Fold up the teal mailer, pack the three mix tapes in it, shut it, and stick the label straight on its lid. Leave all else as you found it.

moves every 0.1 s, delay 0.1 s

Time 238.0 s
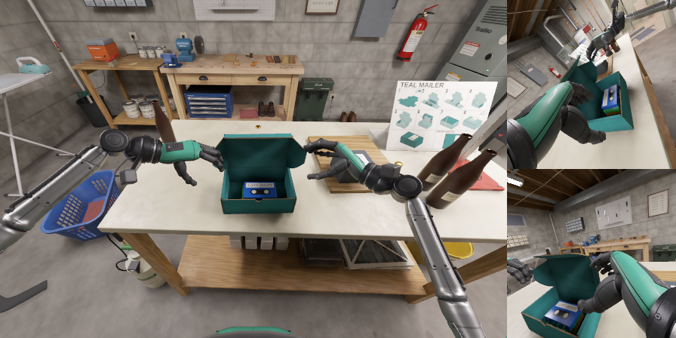C543 R541586351416549524498453588073t515503624i521591626m504591625r487591622l473589609e585601239 L465592344538591514414541468073t515497624i521409626m504409626r488409622l473411609e389573258 E500542

R503493509513489492500m500499500 L493475537505505483500
R504493509513488492500 L497475540505505483500
R504493509513488491500 L499478535504504485500
R503493508513489491500 L499483527503502488500
R502492507513489492500 L499491515502501493500
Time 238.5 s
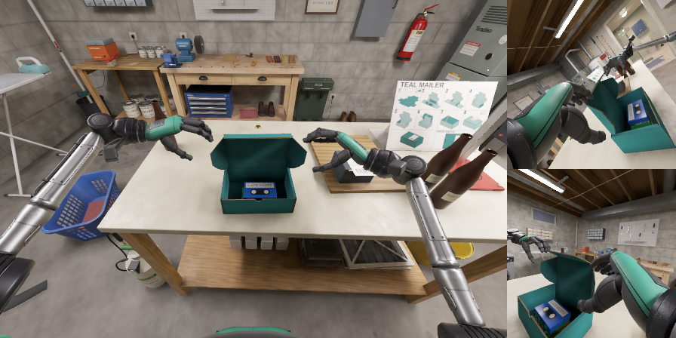C543 R543583356420556520473436571073t515503624i521591626m504591626r487591622l473589609e586598251 L460579360564575517428566480073t515497624i521409626m504409626r488409622l473411609e400577270 E500542

R502492507513488492500 L500496505
R502492508513488491500
R503493508513489491500
R503493508513489491500
R503493508513489491500
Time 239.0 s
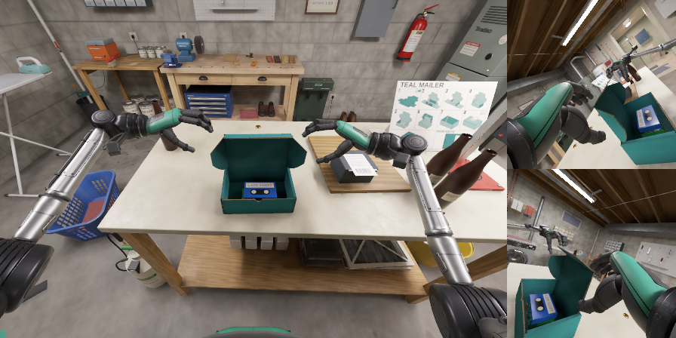C543 R544579360425564518450428547073t515503624i521591626m504591626r487591622l473589609e587592263 L461577364569570518432571482073t515497624i521409626m504409626r488409622l473411609e403577274 E500542

R502492508513488492500
R501493508512489492500 L501500500
R493496505509492494500 L508501500
R485499503505496496500 L516502499e502501501
R478502501 L523503499
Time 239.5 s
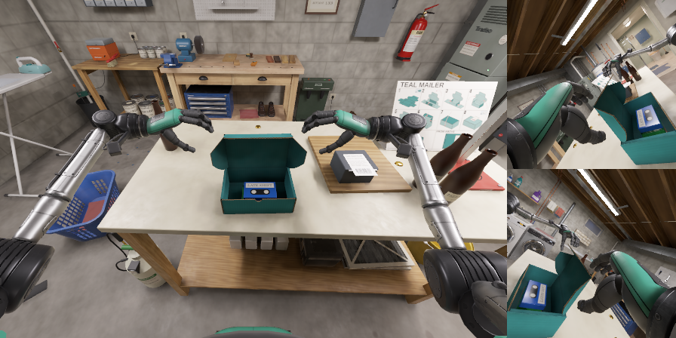C543 R544576364431570519433429521073t515503624i521591626m504591626r487591622l473589609e587584274 L462577364569571518432571482073t515497624i521409626m504409626r488409622l473411609e404577274 E500542

R476503500 L525503499
R474505499500500500500 L526505499
R474506499 L526506499
R474507500 L526507499
R476509498 L524509498
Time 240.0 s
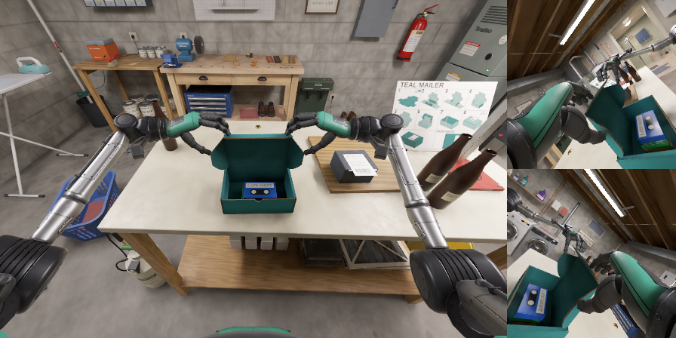C543 R532578364432571519432430518073t515503624i521591626m504591626r487591622l473589609e582587275 L474579364569571518432571482073t515497624i521409626m504409626r488409622l473411609e407579275 E500542

R480509493 L519511493
R485510488 L514511488
R492511482 L508511481
R497512478 L504512477e489508481
R500512476 L501513476t501499500
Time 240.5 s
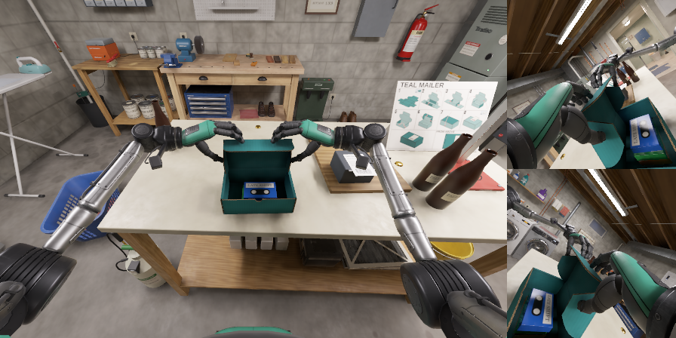C543 R523583360432571519431430519073t514502624i521591625m504591626r487591622l473589609e580591270 L483584360569570518432571482074t514498624i521408625m504409626r488409622l473411609e409583272 E500542

R500513477 L501515477i499502500
R500516480t501501501 L501519479t501498500
R499520483 L501522482i500501500
R499524487t502502501m500498500 L501526487m500506500
R501526492t501504500i500499500m499498500r500496500l499500500 L499527492m500508500
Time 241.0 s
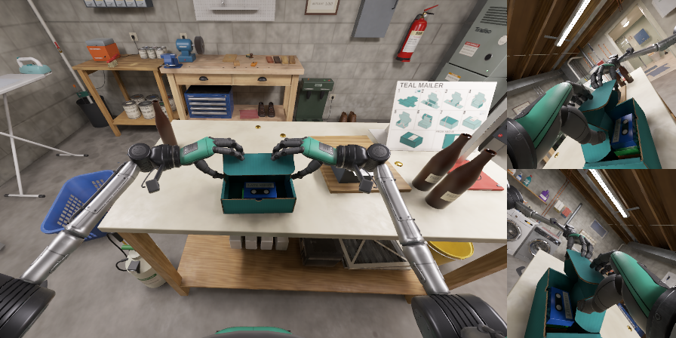C543 R523590349432571520432429518075t514501625i521591625m505593625r487592622l473589609e581597259 L483591349569570519433572482076t514498624i521410625m504403625r488409622l473411609e404587262 E500542

R508523496t500508500i500497500r500495500 L492524496m499509500
R515517497i500497500 L484518497m499510500
R516513495t500497500i500501500m500498500r500503500l499506498 L483515495t500501500m499509500
R512512493m500498500l499506498 L486514493m499509500
R507508495 L491510495
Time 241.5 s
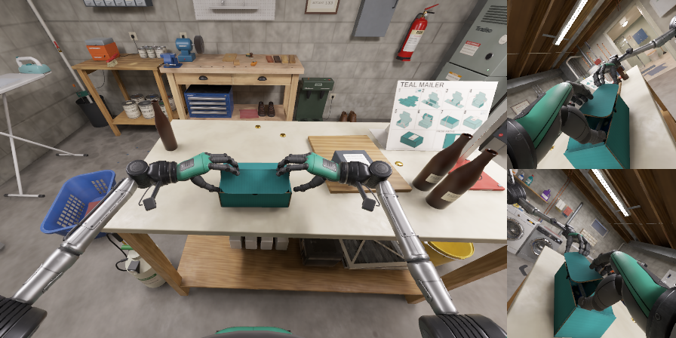C543 R528601344432571519432429518067t515508625i521589626m504592625r487588622l473588610e582599253 L479601345569570518432571482073t515497624i521410625m504408625r488409622l473411609e403590255 E500542

R503504498
R501501500 L498502501i500499500
hold
Lm500504500
hold
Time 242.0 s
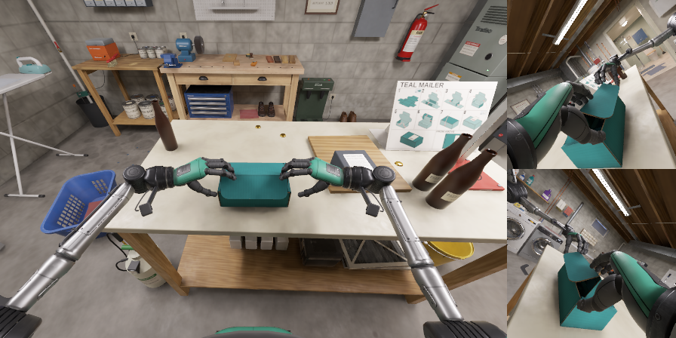C543 R530603343432571519432429519072t515503625i521591626m504591625r487592622l473591609e583599251 L477603343569570518432571482073t515497624i521409625m504411625r488409622l473411609e403590254 E500542

hold
Lm499503500
hold
hold
Lm499502500
hold
hold
hold
Lm500502500
hold
hold
Lm500501500
Lm499501500
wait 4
R500498501 L499499501
R501491504 L498491504
R503482507 L497482507
